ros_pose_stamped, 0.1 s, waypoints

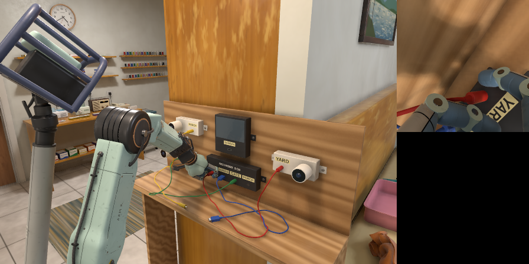R 572 162 909, 65 2 -76, 76 2 65, 41, tips 0 29 102, 25 14 143, -25 14 143. Base. Camera -190 -503 1393, 71 66 -27, 68 -74 -3
pose: {position: {x: 0.5721, y: 0.1615, z: 0.9090}, orientation: {x: 0.655, y: 0.670, z: 0.249, w: 0.243}}
gripper: {position: 0.0412}
thumb: {thumb_x: 0.0000, thumb_y: 0.0286, thumb_z: 0.1024}
index: {index_x: 0.0251, index_y: 0.0140, index_z: 0.1434}
middle: {middle_x: -0.0249, middle_y: 0.0138, middle_z: 0.1432}
base: {forward: 0.0000, left: 0.0000, turn_left: 0.000}

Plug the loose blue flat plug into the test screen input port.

pose: {position: {x: 0.5729, y: 0.1612, z: 0.9080}, orientation: {x: 0.658, y: 0.668, z: 0.250, w: 0.243}}
gripper: {position: 0.0377}
thumb: {thumb_x: 0.0000, thumb_y: 0.0285, thumb_z: 0.1029}
index: {index_x: 0.0226, index_y: 0.0130, index_z: 0.1459}
middle: {middle_x: -0.0230, middle_y: 0.0134, middle_z: 0.1466}
base: {forward: 0.0003, left: 0.0001, turn_left: 0.000}
